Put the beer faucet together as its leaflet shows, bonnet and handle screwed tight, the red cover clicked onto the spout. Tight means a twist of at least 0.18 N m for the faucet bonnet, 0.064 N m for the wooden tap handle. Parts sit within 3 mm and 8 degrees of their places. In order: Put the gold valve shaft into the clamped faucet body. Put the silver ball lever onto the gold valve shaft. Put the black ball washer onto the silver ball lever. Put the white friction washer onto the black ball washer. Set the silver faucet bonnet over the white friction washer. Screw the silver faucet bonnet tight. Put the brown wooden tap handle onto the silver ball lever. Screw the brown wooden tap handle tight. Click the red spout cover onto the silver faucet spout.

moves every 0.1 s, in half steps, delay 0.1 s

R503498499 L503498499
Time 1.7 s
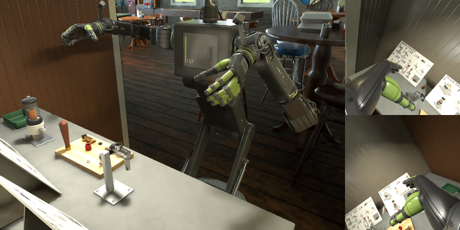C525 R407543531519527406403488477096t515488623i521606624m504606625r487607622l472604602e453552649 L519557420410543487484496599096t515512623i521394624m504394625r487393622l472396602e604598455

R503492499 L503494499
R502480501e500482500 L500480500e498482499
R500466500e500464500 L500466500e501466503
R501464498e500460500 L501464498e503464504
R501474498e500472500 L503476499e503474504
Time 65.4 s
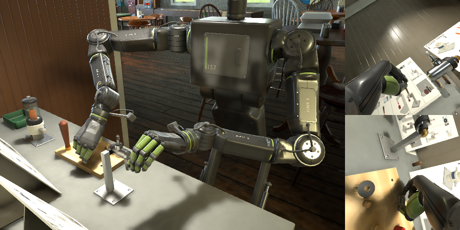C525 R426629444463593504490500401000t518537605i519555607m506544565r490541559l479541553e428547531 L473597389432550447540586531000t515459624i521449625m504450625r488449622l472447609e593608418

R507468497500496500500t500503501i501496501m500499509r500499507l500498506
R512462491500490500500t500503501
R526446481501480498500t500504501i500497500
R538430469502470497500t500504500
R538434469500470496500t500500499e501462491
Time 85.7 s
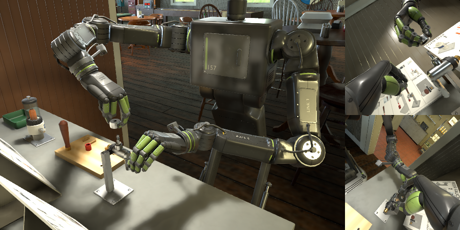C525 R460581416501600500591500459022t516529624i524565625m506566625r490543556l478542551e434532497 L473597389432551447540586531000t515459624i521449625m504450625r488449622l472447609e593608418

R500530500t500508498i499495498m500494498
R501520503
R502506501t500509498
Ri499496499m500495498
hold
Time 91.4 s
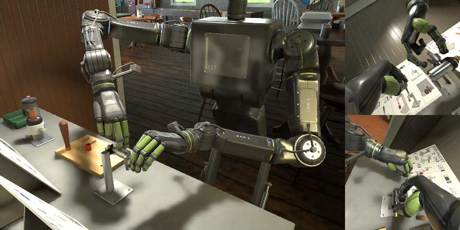C525 R461594414498600500547501412039t515520625i524573625m506573625r490541563l478540558e431530506 L473597389432550447540586530000t515459624i521449625m504450625r488449622l472447609e593608418

R501498503501418498500l501500501
R499498502501404498500
R497496501501390498500r500499501e540528405
R500498500501384498500
R502498497500380500500e575506382
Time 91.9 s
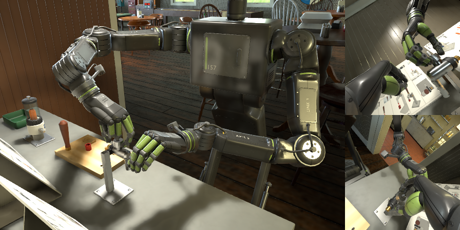C525 R459594414500600500597500476038t515520625i524573625m506573625r490541565l479539559e435541490 L473597389432551447540586531000t515459624i521449625m504450625r488449622l472447609e593608418

R502498497501382503500
R504494498501388503500
R504496500501404503500e577482428
R504496500500418504500e567460445
R500494500500424504500e559458461
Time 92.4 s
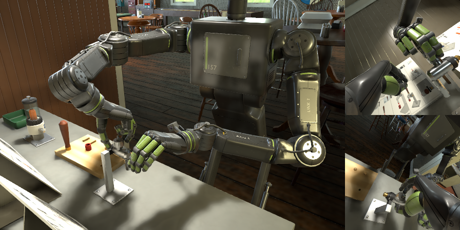C525 R460594413502600500574499567038t515520625i524573625m506573625r490540566l479539559e455540465 L474597389432550447540586531000t515459624i521449625m504450625r488449622l472447609e593608418

R502496501501428503500e547470470
R503498499499434502500t500505500i500496500m500495500
R502500501500456500500t500506500
R501498503502484501500i500495500m500495500
Rt500505500i500495500m500501500
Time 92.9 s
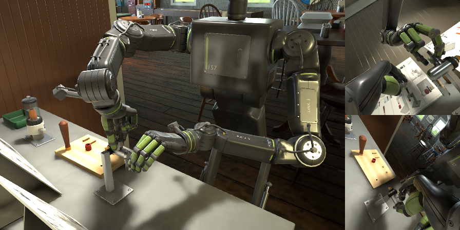C525 R460594413501600500515500599032t515524625i524571625m506570625r490540566l479539559e464533459 L474597389432550447540586531000t515459624i521449625m504450625r488449622l472447609e593608418

Rt500505500i500501500m500501500
Rt500505500i500501500
Rt500505500
Rt500505500
Rt500505498i499496499m500496499
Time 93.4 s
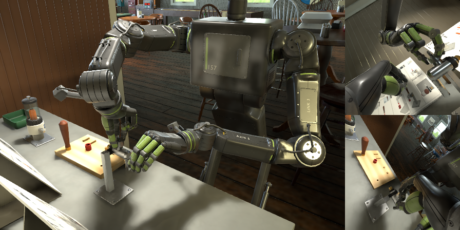C525 R460594413500600501514499599025t516531625i524571626m506571626r490540566l479539559e464533459 L474597389432550447540586531000t515459624i521449625m504450625r488449622l472447609e593608418

Rt500511496i499492498m500492497r500500497l500500498
R501498503498502499500t501517494i499489498m499490497
R501496503498526499500i499491498r500500497l501500497
R500496504499556502500r500500497e492512502
R501498506499584502500t501511497i499494499m500493498l501501498
R500498507500604500500i499495499r500500497l500500498
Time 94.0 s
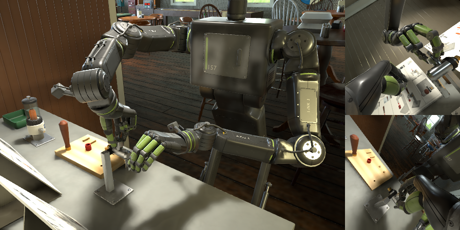C525 R460594413500600500534500594022t515532624i524568625m506569625r490540562l479539556e463534460 L473597389432550447540586531000t515459624i521449625m504450625r488449622l472447609e593608418

R500498507498612499500l500500498
R500498507500614500500r500501497l500500498
R501498506500616500500t501514496i499494499l500501498
R503498507500616500500t501515495i499493498m500492497r500501498l500501498
R504498505499616502500t501517494i498492498m500491497r500501498
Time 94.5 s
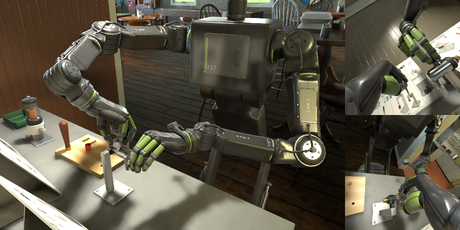C525 R459594414500600501598500518022t515531624i524568625m506569625r490541558l479540553e444534478 L473597389432550447540586531000t515459624i521449625m504450625r488449622l472447609e593608418

R505500503499614502500l500501499e455470599
R505498503497606501500r499501499l500501499
R506498501497598501500i499493498r499502499e492442559
R506500501499590502500
R506498499499580502500e523424512
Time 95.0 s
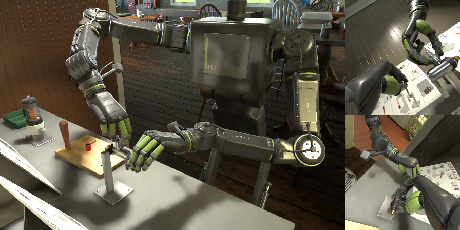C525 R460594415500600500567500426022t515531624i524567625m506569625r490542556l478542551e434524502 L473597389432550447540586530000t515459624i521449625m504450625r488449622l472447609e593608418

R506498499498558499500
R504498500498530499500
hold
Rt503512496i499496499m500494498
Rt503513496
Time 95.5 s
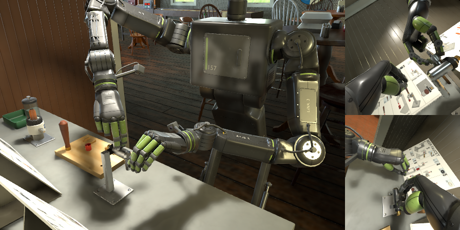C525 R461594415500600500529500404022t514531624i524567625m506569625r490543556l478542551e439510503 L473597389432550447540586531000t515459624i521449625m504450625r488449622l472447609e593608418

Rt501507498i499498499m500496499
Rt499501500i500499500m500499500
Rt499498500i500501500m500502500
Rt500497500i500504500m500504500
Rt500492500i500507500m500506500r500499502l500499501
Rt500491500m500504500r500498504l501498503
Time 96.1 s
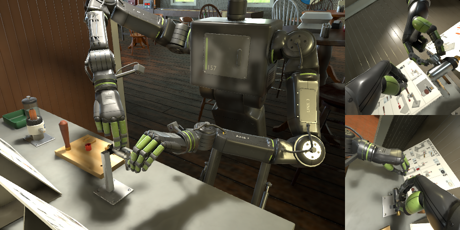C525 R461594415500600500529500404027t514528624i524569625m506571625r490543556l478542551e439510503 L473597389432550447540586531000t515459624i521449625m504450625r488449622l472447609e593608418

Rt500494500i500501500m501500500r501497505l501498505
Rm500498500r500499506l500500504
R503498499500486500500l500500502
R502498501500460500500r500500504l500500502
R496498502500436500500r500500502
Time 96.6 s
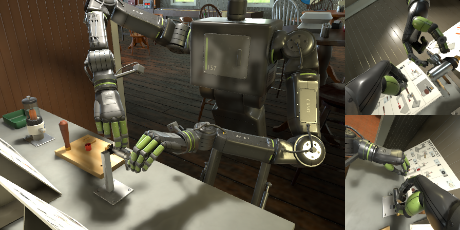C525 R461594415500600500533500406038t514520624i524573625m506573625r490541563l478540556e437513503 L474597389432550447540586531000t515459624i521449625m504450625r488449622l472447609e593608418

R494498501501420498500r500500502l500500502
R497498501501412498500
R501498498500402500500
R503496499500390500500l501500501e535536409
R503498499500384500500
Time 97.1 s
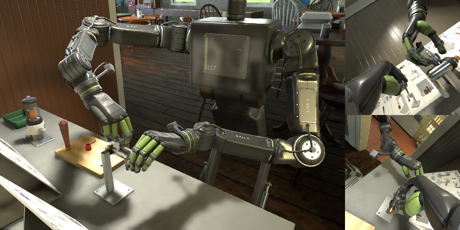C525 R459594414500600500589500454038t514520624i524573625m506573625r490541566l478540558e434534496 L473597389432551447540586531000t515459624i521449625m504450625r488449622l472447609e593608418

R502498497500384500500e569518388
R502498497502384501500l500499501
R504496498501384503500e592502397
R506498499501392503500
R503494499501400503500e576486441
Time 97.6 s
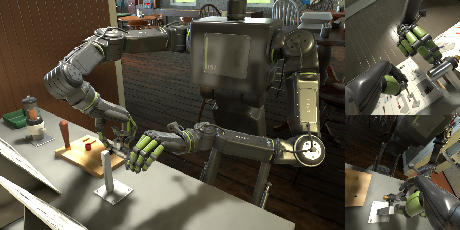C525 R459595413502600500582499557038t514520624i524573625m506573625r490540566l479539560e452538468 L473598389432551447540586531000t515459624i521449625m504450625r488449622l472447609e593608418

R504496500501408503500e564472457
R503494499500418504500
R500496500500440504500t501505500i500496500m500495500
R499496502501470503500
Ri500496500m500495500
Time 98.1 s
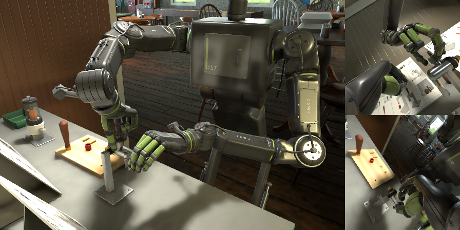C525 R460594413501600500517500598035t515521624i524572625m506572625r490540566l478539560e464533459 L474597389432550447540586531000t515459624i521449625m504450625r488449622l472447609e593608418

Rt500504500i500501500m500501500
Rm500501500
Rt500504500
Rt500504500
Rt500504500i500501500
Rt500503500
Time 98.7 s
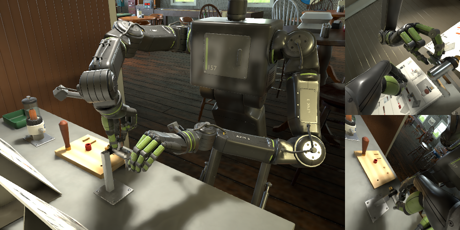C525 R460594413500600500514500599027t515529624i524571625m506571626r490540566l478539560e464533459 L474597389432550447540586531000t515459624i521449625m504450625r488449622l472447609e593608418

Rt500500499i499500500m500498499
Rt500506498i499496499m500495498r500500499l501501498
Rt500507498r500500497
R501498503498514499500i500497500l501500497
R500498504498540499500t501508498i500497500m500495499r500500497l501500497e496508500
R499498506500570500500t501510497i500496499m500494498r500500497
R499500506500596500500t502511497i499496499r500500497l500500498
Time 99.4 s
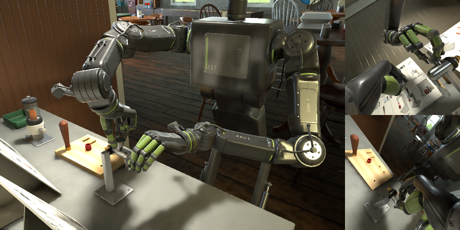C525 R460594413500600500534500594024t515531624i524570625m506570625r490540562l479539556e463533459 L474597389432550447540586531000t515459624i521449625m504450625r488449622l472447609e593608418

R499500509500610500500m500493498r500500497l500500498
R499498509500614500500t502511497l500500498
R500500507500614500500t502513496i500495499m500493498r500501497l500501498
R502500508499614502500t502515495i500494499m500492498l500501498
R503498507499616502500t502516495
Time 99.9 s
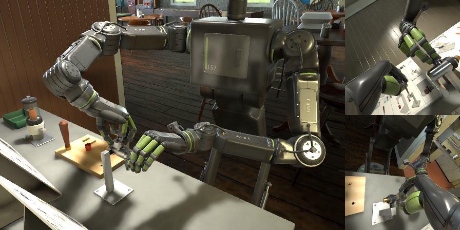C525 R459594414500600501598500518023t515532624i524569625m506570625r490541558l479540553e446535475 L473597389432550447540586531000t515459624i521449625m504450625r488449622l472447609e593608418

R506500506497616501500i499494499m499491497r499501499l500501499e445474609
R507500504497612501500l500501499e464460593
R507500504497604501500e482452571
R508500502497594501500r500501499e499438547
R508500502499584502500e512434526
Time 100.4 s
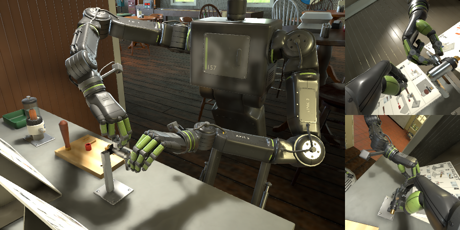C525 R460594415500600500566501425022t515532624i524569625m506569625r490542557l478541551e434526500 L473597389432550447540586530000t515459624i521449625m504450625r488449622l472447609e593608418

R507500500500570500500e528426501
R507498500498544499500
R504498500500516500500
hold
hold
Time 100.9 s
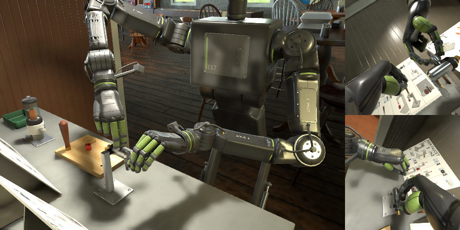C525 R461594415500600500529500404022t515532624i524568625m505569625r490542556l478542551e438510503 L473597389432550447540586531000t515459624i521449625m504450625r488449622l472447609e593608418

R506498499499520502500e517476487
R506498499499538502500e535452477
R506498499500542500500e534458479
R506498499500540500500e518482485
R506498499500540500500e501502494
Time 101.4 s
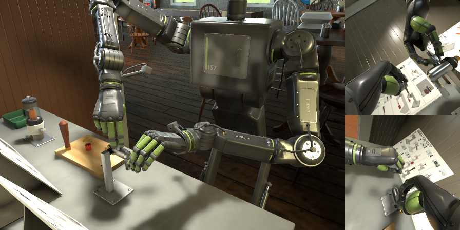C525 R461594415501600500504500400022t515532624i524568625m505569625r490542556l478542551e444503500 L473597389432550447540586531000t515459624i521449625m504450625r488449622l472447609e593608418

R504498498499542502500e486524496
R504498498499554502500e476544493
R504498498499570502500e475556483
R504498498500578500500e485560467
R502496497500576500500
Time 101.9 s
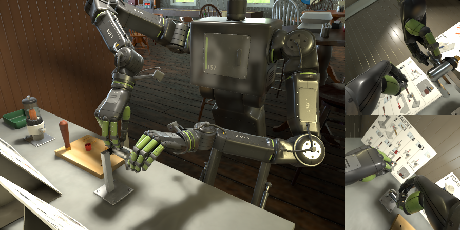C525 R462594415500600500454500411022t515532624i524568625m505569625r490542556l478542551e440510498 L473597389432550447540586530000t515459624i521449625m504450625r488449622l472447609e593608418

R502496497499564502500
R504496498499550502500
R503496499502530501500i499495499m501492498
R501496498502510501500
hold
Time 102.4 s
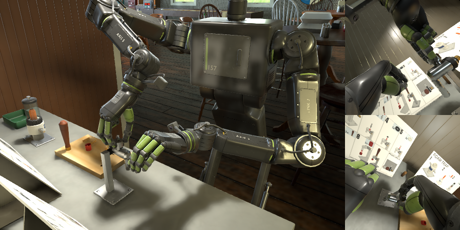C525 R462594414500600500420500440022t515532624i524568625m506570625r490542556l478542551e443514488 L473597389432550447540586531000t515459624i521449625m504450625r488449622l472447609e593608418

R502496501
R502498501500504500500
R501498498500528500500t502513496i499496499m500493498
R501498498500556500500t501510497i499498499m500494498
R502498497500582500500t501512496i499497499m500493498
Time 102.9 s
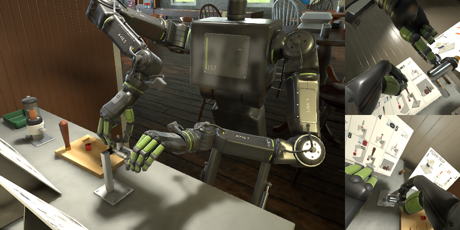C525 R462594414500600500412500452022t515532624i524568625m506570625r490542556l478542551e445514486 L473597389432550447540586530000t515459624i521449625m504450625r488449622l472447609e593608418

R500498496500600500500t502515496i499496499e551514428
R499498497502608501500t502517495i499495499m500492498
R500498500502610501500t503516495
R500498500500612500500m500491497e543538445
R499498502500608500500
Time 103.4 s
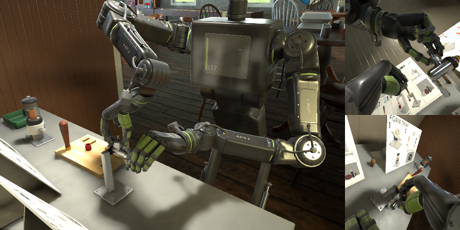C525 R461594413500600500410500544022t515533624i523568625m507570626r490542556l478542551e456520469 L474597389432550447540586531000t515459624i521449625m504450625r488449622l472447609e593608418

R499498502500592500500
R501498503500570500500
R502498504500538500500
R502498504501514498500t501512496i499495499m500492498
Rt501510497i499496499m500493498
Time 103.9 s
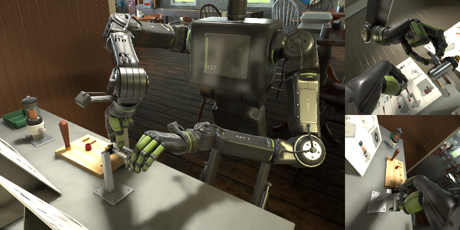C525 R461594412500600500455500589022t516533624i524568625m507570625r490542556l478542551e462528461 L473597389432550447540586531000t515459624i521449625m504450625r488449622l472447609e593608418

Rt500512496i499495499m499492498
Rt500510497i499496499m500494498
Rt500503499i500498499m500498499
Rt500499500i500501500m501501500
Rt500497500i500503500m500503500
Rt500495500i500505500m500505500
Rt499490500i500506500m500505500r500500503l500499501
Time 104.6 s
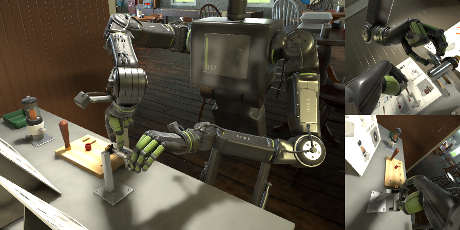C525 R461594413500600500455500589026t517530624i524571625m507572625r490542556l478542551e462528461 L474597389432550447540586531000t515459624i521449625m504450625r488449622l472447609e593608418

Ri500503500m500501500r500499504l501498505
Ri500499501m500498500r500500505l500499504
R501498503499494502500r500500504l500499503
R502498501499472502500t499499500i500498500r500500503l500500502
R502496501500446500500e494472513
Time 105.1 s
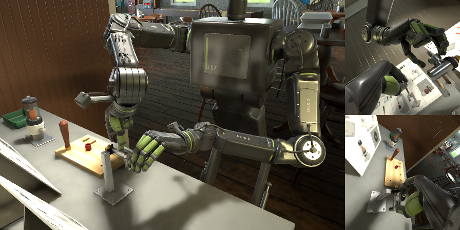C525 R461594413500600500453500588038t516521624i524574626m507574625r490542562l478540555e462528461 L474597389432550447540586531000t515459624i521449625m504450625r488449622l472447609e593608418

R502496504500418500500r500500502l501500502
R504496505500400500500
R504498505500392500500l500500502
R504498505500392500500r500499501e459466555
R501498506500390500500l500500501
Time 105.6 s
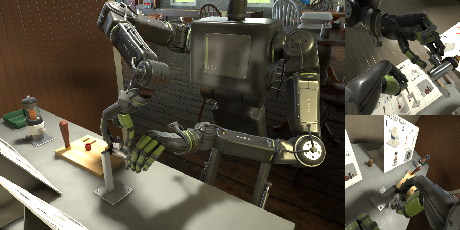C525 R462594413500600500404500530038t515520624i524573625m507573625r490542564l479539558e456519470 L474597389432550447540586531000t515459624i521449625m504450625r488449622l472447609e593608418

R503496507500392500500r500499501
R502498508500392500500r500499501e444492580
R500498507501392498500
R500498504501392498500e448510588
R497500505500398500500
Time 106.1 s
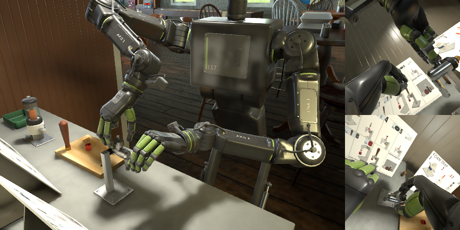C525 R462594414500600501426500432038t515520624i524573625m507573625r490540566l478539559e442515490 L474597389432550447540586530000t515459624i521449625m504450625r488449622l472447609e593608418

R498498503500412500500e475504560
R498498503501430498500
R499496502499438497500e491502525
R500498500498440499500
R498498499500442500500e479548515
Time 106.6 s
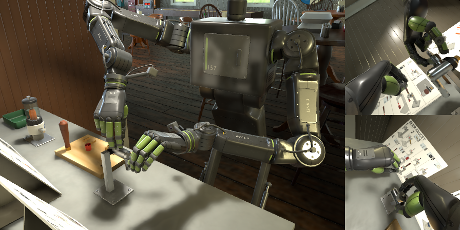C525 R462594415500600501490501400038t515520624i524573625m507573625r490540566l478539559e435517504 L473597389432550447540586531000t515459624i521449625m504450625r488449622l472447609e593608418

R499500502500442500500e474576512
R498500503500442500500e479578508
R498498503500436500500
R499498502500428500500
R501498498500422500500
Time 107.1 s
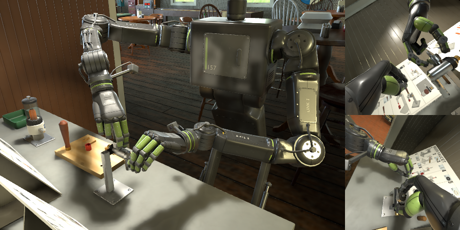C525 R460594415500600500550500413038t515520624i524573625m507573625r490540566l478539559e431532507 L473597389432551447540586531000t515459624i521449625m504450625r488449622l472447609e593608418

R501498498500410500500
R499498497500398500500
R499498497501392498500e546518399
R501498498500390500500
R503498499500402500500
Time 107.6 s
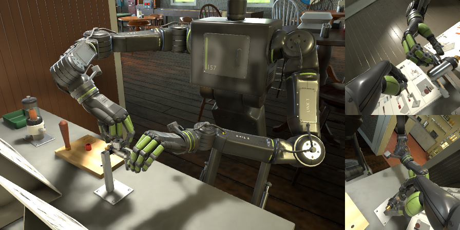C525 R459594414501600500598499482038t515520624i524573625m507573625r490540566l478539559e436542489 L473597389432551447540586531000t515459624i521449625m504450625r488449622l472447609e593608418

R503498499502420501500t500501500i500498500m500497500
R502496501501450503500t500504500i500496500m500495500
Ri500496500m500495500
R499498502t500504500i500496500m500495500
R499498502501500503500t500503500i500496500m500499499
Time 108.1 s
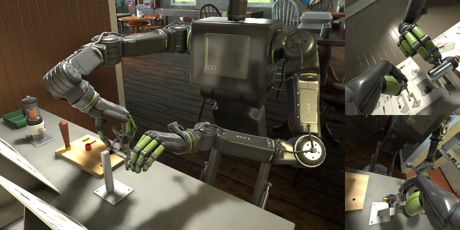C525 R460594414501600500591499541031t515523624i524569625m507569626r490540566l478539559e447543473 L474597389432550447540586531000t515459624i521449625m504450625r488449622l472447609e593608418

Rt500503500i500496500m500500499
Rt500503500i500501500
Rt500503500
Rt500503500
Rt500503500m500499500
Rt500501500i499498500m500498500
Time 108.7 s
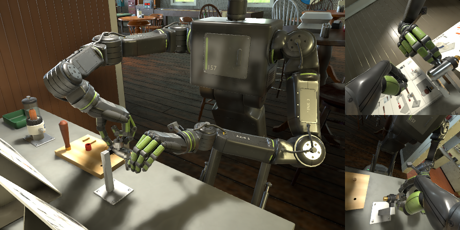C525 R459594414500600500591500541026t515529624i524569625m507571625r490540566l478539559e447543473 L473597389432550447540586531000t515459624i521449625m504450625r488449622l472447609e593608418

Rt500506498i499495499m499495499r500500498l501500499
Rt501513496i499491498m499492497r500500497l501500497
Rt501515495i499490497m500491496r500500497
Rt501514496i499491498m500491497r500500497l501500497
R502498501500520500500r500500497e491494515
R502498504499548502500m500491497r500500497l500500498
R502498504499576502500t501514496r500500497l500500498
R502500504500596500500l500500498e445496586
